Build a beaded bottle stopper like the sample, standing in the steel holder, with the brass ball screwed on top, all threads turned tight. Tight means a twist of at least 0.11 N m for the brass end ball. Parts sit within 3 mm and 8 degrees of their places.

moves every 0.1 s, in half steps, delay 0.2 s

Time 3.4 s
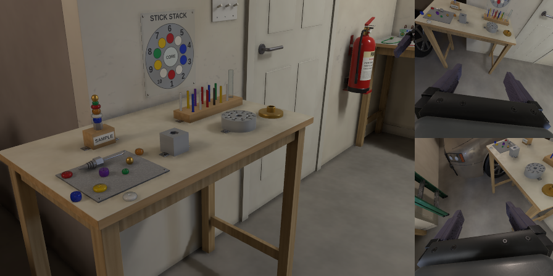C521 R653552547432557453443501582094e763469584 L629543437445556562572494569094e629456355

hold
B502501501
B508502502
B516504503
B524506505
B531508507
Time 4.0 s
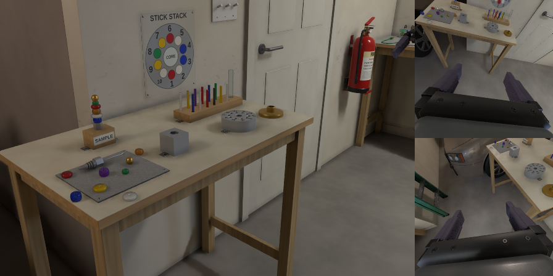C521 R651552548433557453443501582094e761469585 L628544438445556562572494569094e629456355

B538511509
B545513511
B551514512
B555515513
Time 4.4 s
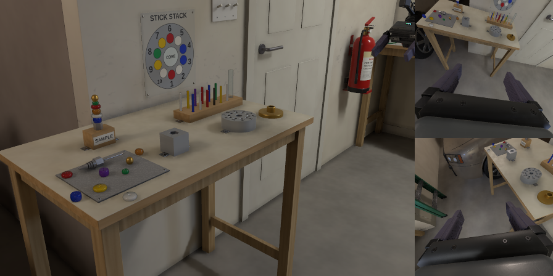C521 R636552553434557451441501581094e747469592 L615544443443556561570494571094e619456360

B559516514
B563517515
B566518515
B567518515
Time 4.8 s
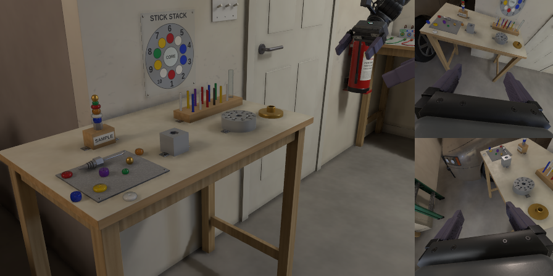C521 R609552561436557448438501578094e719469604 L593544450441556558567494574094e601456367

B567518516
B567519516
B566519516
B564518515
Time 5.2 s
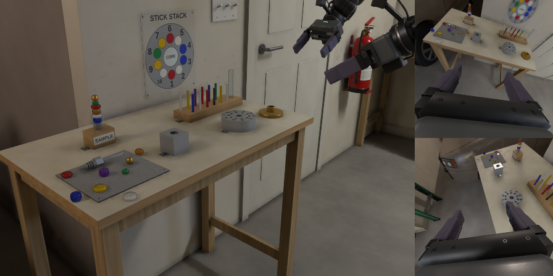C521 R577552570438557445434501575094e685469618 L566543458438556555563494577094e578456376

B560516514
B556515513
B552514512
B547513511
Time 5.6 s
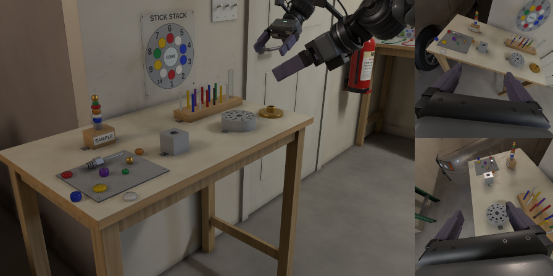C521 R546552577441557443431501572094e652469629 L540543464436556553560494580094e556456382

B540511510
B534509508
B526507506
B519505504
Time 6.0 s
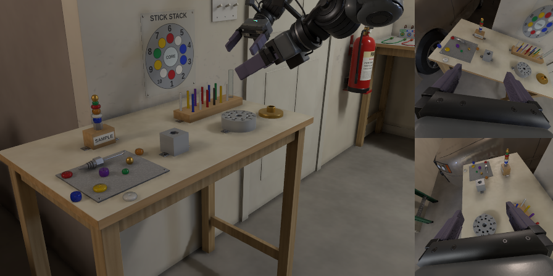C521 R524552580443557441428501570094e627469637 L522543468434556550557494582094e540456387

B511503503
hold
hold
hold
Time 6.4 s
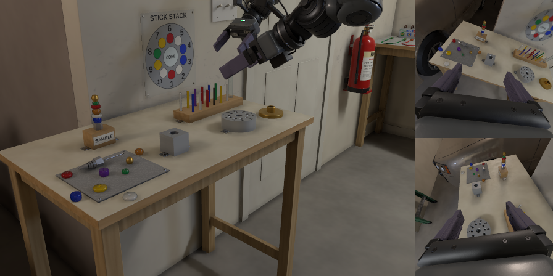C521 R516552581443557440427500569094e616469640 L515543469433556550556494582094e533456388

hold
L477508507498490499460
L454518514496480495460
L433528522495472491460
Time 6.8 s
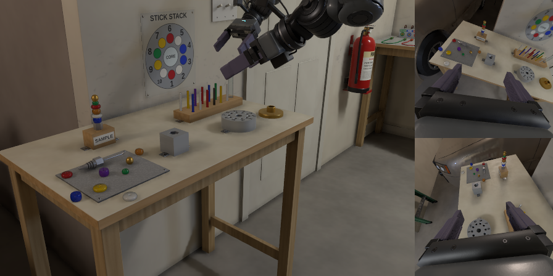C521 R517552581443557440428501569094e616469640 L515544469433556549556494583094e533456388

L419534524493464490500
L416536527493462490460
L420536526495464489461
L422536525494464487500
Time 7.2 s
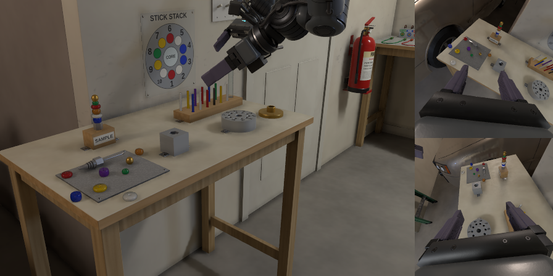C521 R517552581443557440428501569094e616469640 L500550474428562530534495594060e534465392

L420536526494464487500
L419536528496462487500
L418538526498462486500
L416540527499462488500
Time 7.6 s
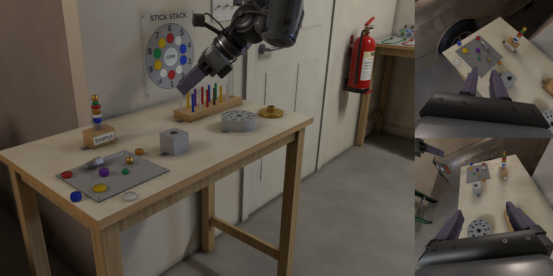C521 R517552581443557440428501569094e616469640 L482559479428569507507497600028e533478402

L417538529500460487500
L417538531502460485500
L419538530502462485500
L421538530502462487500
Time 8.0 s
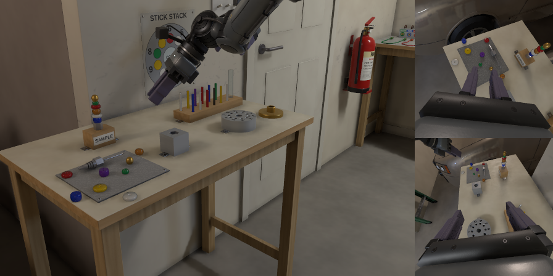C521 R517552581443557440428501569094e616469640 L463567486437576486476498597028e532491417

L420538532505462488500
L418538533505462488500
L422538532505462488500
L433532528506468492500
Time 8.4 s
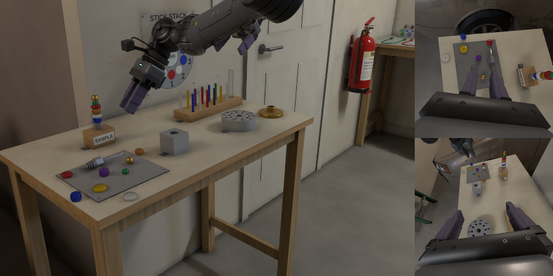C521 R517552581443557440428501569094e616469640 L445576492451582472449499586028e530502441

L448524522507476494500
L471514509503486497500
L490504503
hold
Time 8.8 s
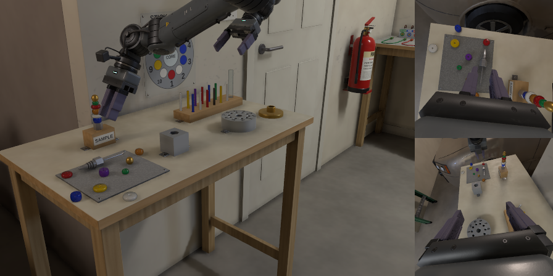C521 R517552581443557440428501569094e616469640 L432582498464587466431500573028e520499467

hold
L498498499
hold
hold
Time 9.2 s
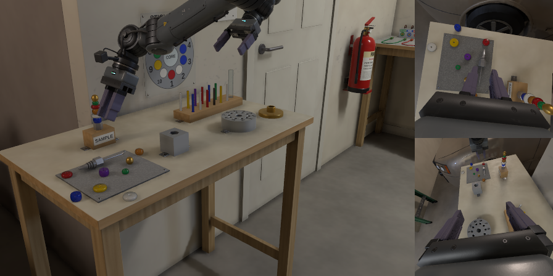C521 R517552581443557440428501569094e616469640 L432583498464587465431500572028e518499470

L499498498
hold
L499500498
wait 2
R500504500 L498504501
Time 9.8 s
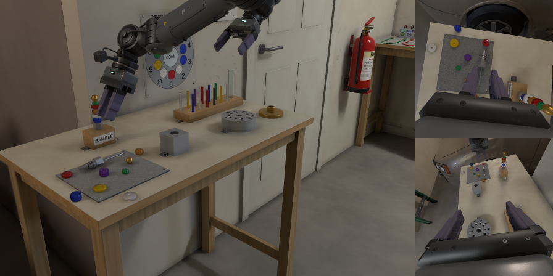C521 R517552581443557440428501569094e616469640 L432582497464587465431500572028e518499469

R500516500e500516500 L500516500e502516508
R500532500e500532500 L500532500e502534508
R502546499e499544498 L502546499e500542506
R500550500e497546497 L500550500e498538507
R500544500e498542499 L499544502e499538502
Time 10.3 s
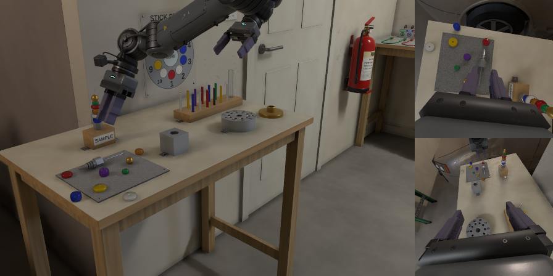C521 R516555581443557440428500569094e616472640 L431585497464587465431500572028e519502471

R500540500e500540500 L501538502e500540500
R500540500e500540500 L500540500e500540500
R500540500e500540500 L502542499e500540500
R500534500e501538502 L500534500e501540496
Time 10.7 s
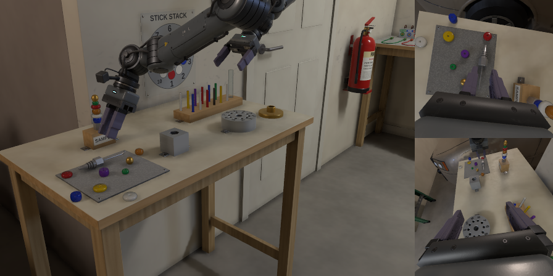C521 R517566581443557440428501569094e616482639 L431596498464586465431500572028e518511471

R500522500e504530505 L500522500e501540489
R500508500
hold
hold
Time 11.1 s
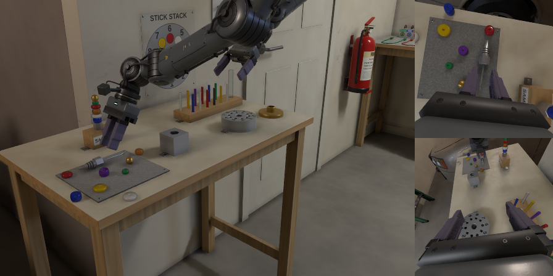C521 R517573581444557440428501569094e616490640 L432603498464587465431500572028e519519470

hold
hold
L496518495
L493534492499498498500
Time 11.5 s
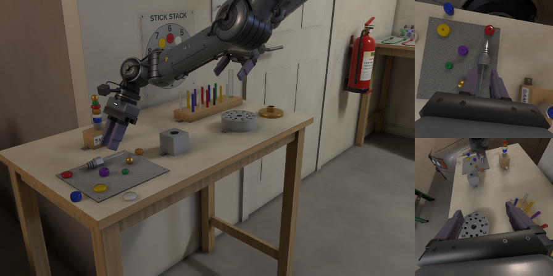C521 R517574581443557440428501569094e616490640 L431604498464587465431500572028e519520470

L494534493
L497524497
L499520498
L499518498
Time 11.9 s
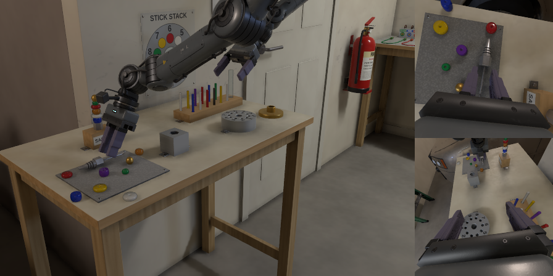C521 R517574581443557440428501569094e616490640 L431608496465587465430501572028e517518474

L500510500
hold
hold
L500500500500500500472
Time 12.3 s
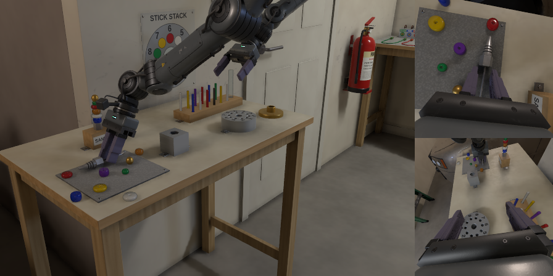C521 R517574581443557440428501569094e616490640 L430613496465587465430501572028e515516477

hold
hold
hold
hold
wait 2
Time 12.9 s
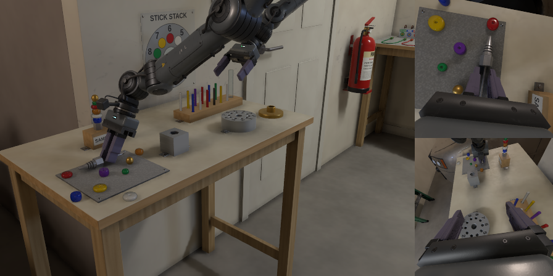C521 R517574581443557440428501569094e616490640 L430613496465587465430501572013e515517477

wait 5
L500502500
hold
hold
L500478500503496503500
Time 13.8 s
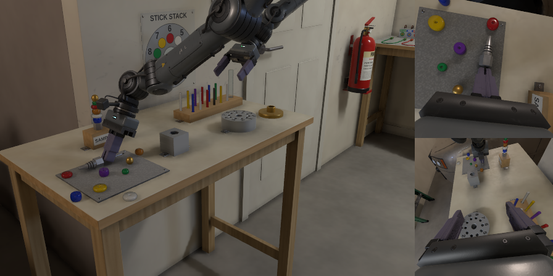C521 R517574581443557440428501569094e616490640 L430613496465587465430501572003e515516477

L505454503507490510500
L516444512516472526500
L531442526527454542500
L541444532535446548500e557530481
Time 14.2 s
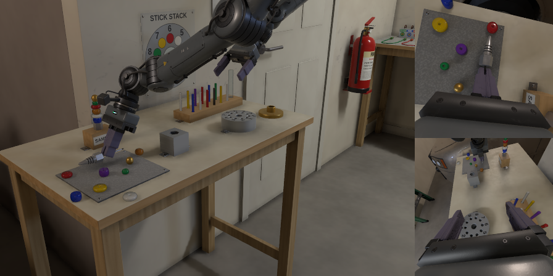C521 R517574581443557440428501569094e616490640 L431608496463586466428496569003e518519472

L543446531541448546500
L542448529544452543500
L539450526548454542500
L541450527554456540500
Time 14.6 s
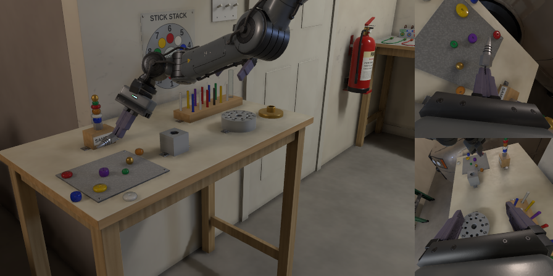C521 R517574581444557440427501569094e616490640 L439595502448580471416457533002e530526466

L546450528557458537500
L550454527562460534500
L552458526565462531500
L555464523571466527500
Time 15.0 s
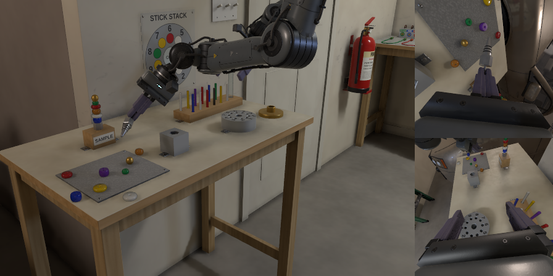C521 R517574581444557440427501569094e616490640 L448584508433572481430430483004e545531464

L557470523572468525500
L556478521572472518500
L557484523573476514500
L556492521576478509500
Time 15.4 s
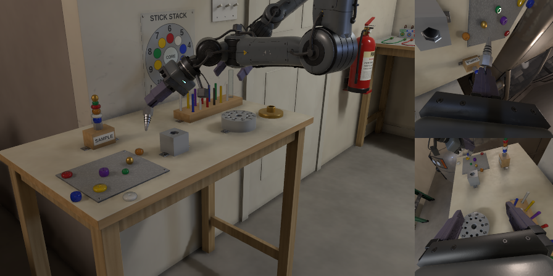C521 R517574581444557440427501569094e616490640 L460576514422562497456441432004e566532460

L554502520575480505500
L535518513554486501500
L516530504531492499500
L504522501513498500500
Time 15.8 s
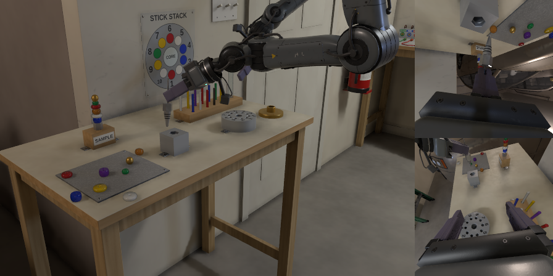C521 R517574581444557440427501569094e616490640 L472574518416552515474486404004e583529454

hold
L500500500500500500500
hold
hold
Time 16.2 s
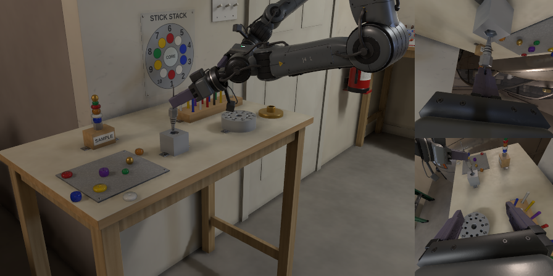C521 R517574581443557440428501569094e616490640 L475579519416550520477500403004e586528453

hold
L500524500
L498550501
L500556500
L500550500
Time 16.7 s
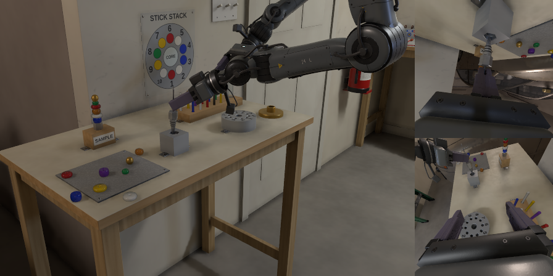C521 R517574581443557440428501569094e616490640 L474583519416550520477500403004e585529453

L500540500
L500530500
L500526500
L498534501
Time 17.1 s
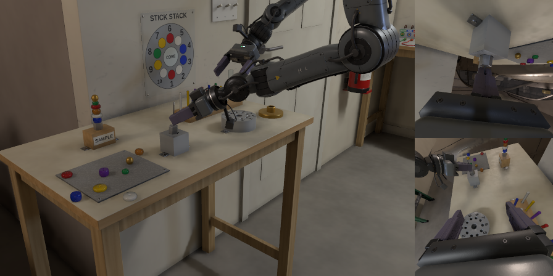C521 R517574581443557440428501569094e616490640 L474592519415549520477500403004e582530455

hold
hold
L502516499
L502508499
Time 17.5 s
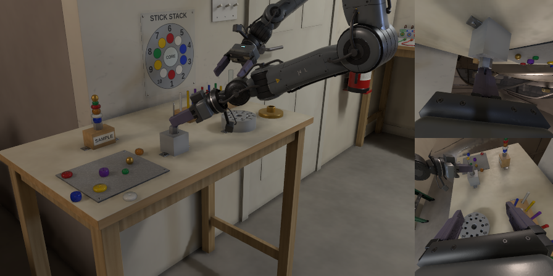C521 R517574581443557440428501569094e616490640 L474593519414547520477500403003e582530456

L502504499
hold
hold
L502512499
L502522499
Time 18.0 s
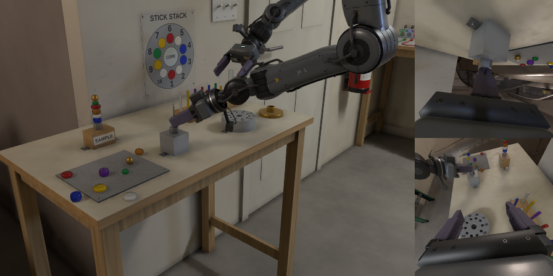C521 R517574581443557440428501569094e616490640 L474594519415549520477500403003e582530456

L500530500
L500532500
L502532499
L502530499
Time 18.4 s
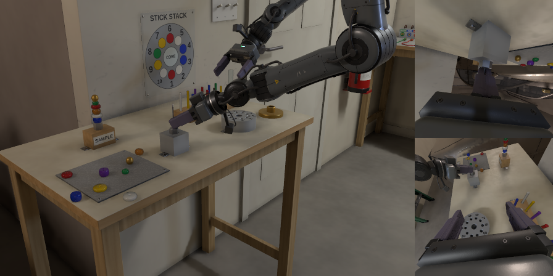C521 R517574581443557440428501569094e616490640 L474595519415548520477500403003e581530456

L504518499
L504506499
L504504499
hold
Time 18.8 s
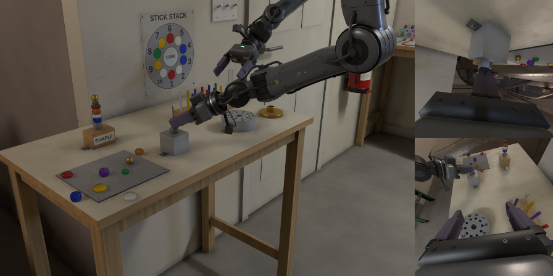C521 R516574581443557440428501569094e616490640 L474595519414548520477500403003e582530456

hold
hold
L502500499500500500500
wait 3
L500500500500500500521
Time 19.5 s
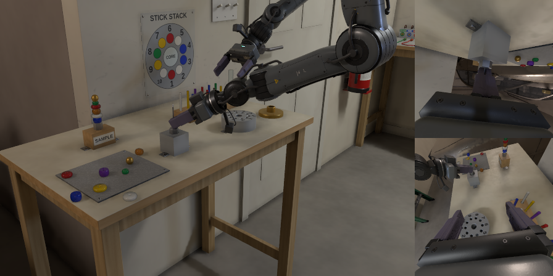C521 R517574581443557440428501569094e616490640 L474595519415549520477500403003e581530456

hold
hold
hold
hold
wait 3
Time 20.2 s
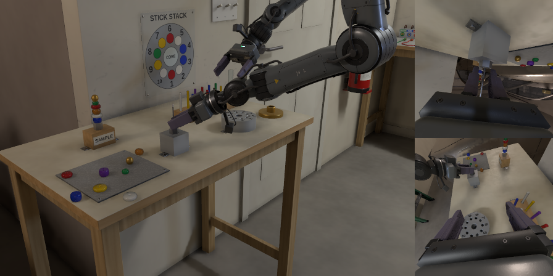C521 R517574581443557440428501569094e616490640 L474595519415549520477500403024e581530456

L527494492497502497500
L548488478489504499500
L531490449463516503500
L492492425440530507515
L468490412427538507500
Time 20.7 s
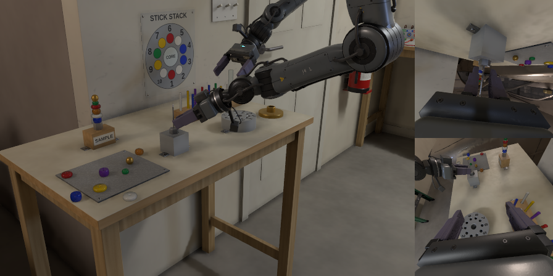C521 R517574581443557440428501569094e616490640 L479593517416551520476497403024e585529453

L465492410425538506500
L467496416428538505500
L465498423434538503500
L458498423432540502500
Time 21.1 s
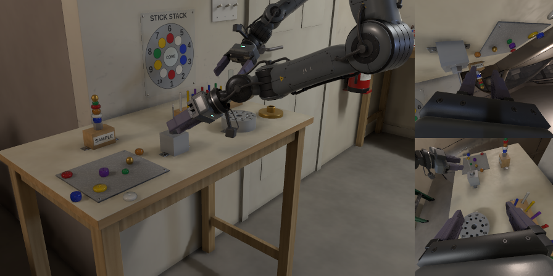C521 R517574581443557440428501569094e616490640 L475591499418556514454450426039e579526436

L449498421427544501500
L441502421427546499500
L436504425427546499500
L430506433428548496500
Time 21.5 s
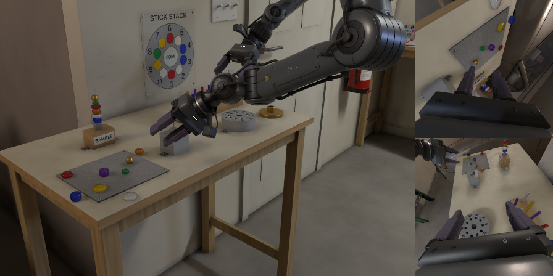C521 R517574581443557440428501569094e616490640 L466591482421560508439423479039e566521420

L427510438429550494500
L427510444434548495500
L431512452439546493500
L431516456439548491500
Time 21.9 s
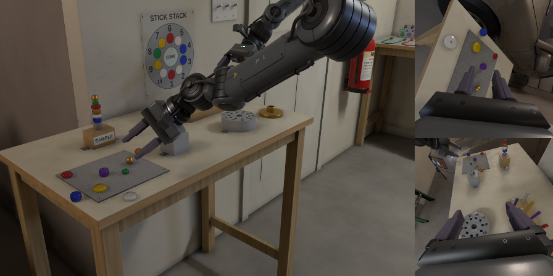C521 R517574581443557440428501569094e616490640 L451592466424565502442431543039e548513410

L424518454436550490500
L422522454436552490500
L427528457442552488500
L452538471459538489500
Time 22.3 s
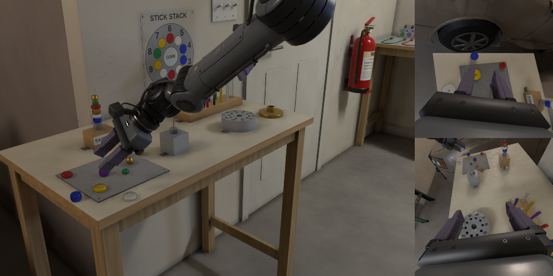C521 R517574581443557440428501569094e616490640 L435596456428570497464467587039e531506409

L480542487477520494500
L500532500491508497500
hold
L498500501500500500500
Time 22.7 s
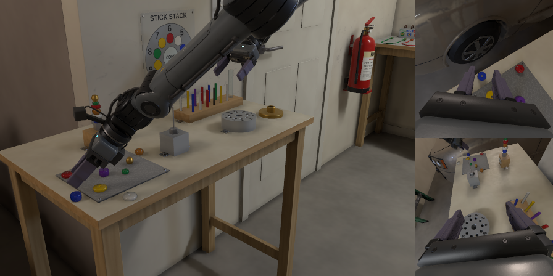C521 R516574581443557440428501569094e616490640 L424603449432573494489499599039e521505416

L500500500
L501504502
L494518500
L487530498
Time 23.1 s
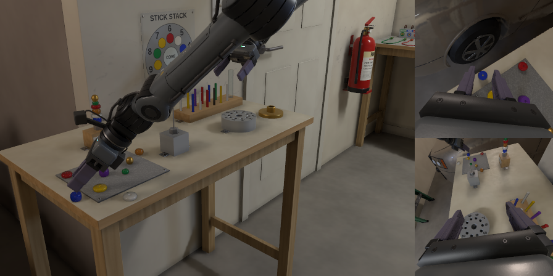C521 R517574581443557440428501569094e616490640 L424605449432573493491500600039e520506417

L487530500
L494524500
L498520499
L498516499
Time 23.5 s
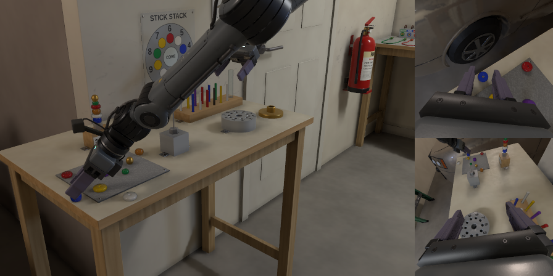C521 R517574581443557440428501569094e616490640 L422610449432573493491500600039e519509422

L498510501
hold
hold
L500502500500500500477
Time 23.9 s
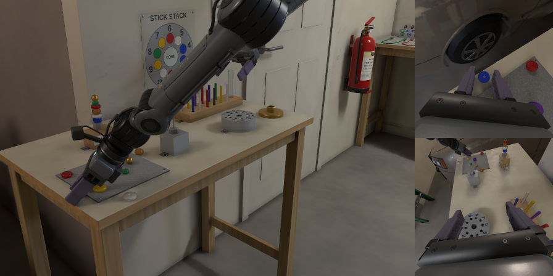C521 R517574581443557440428501569094e616490640 L421613449432573493490500600039e519511426

hold
hold
hold
hold
hold
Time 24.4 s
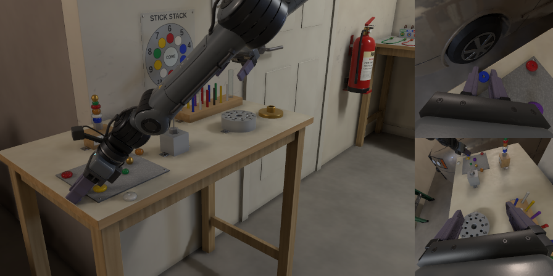C521 R517574581443557440428501569094e616490640 L421613449432573493490500600025e519511425

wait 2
L503478503500502500500
L507452510500506500500
L521438529500514500500
L539438555500522500500
L552442570500526500500
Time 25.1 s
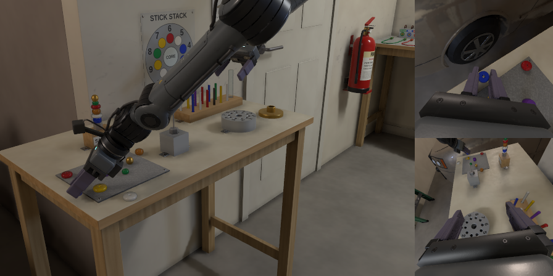C521 R517574581443557440428501569094e616490640 L422610450432573494492500600024e519508420

L553444572500528500500
L550448569500528500500
L547454567502526499500
L552456570502526499500e503482480
